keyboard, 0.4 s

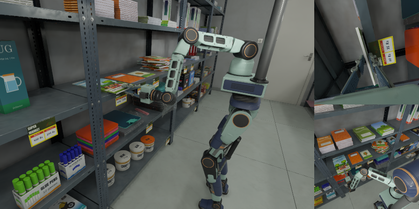R -171 308 986, -89 -2 46, -2 100 -1, 19. Base. Camera 1263, 2 38 93, 100 -5 0

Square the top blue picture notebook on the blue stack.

> d3 s2 z6
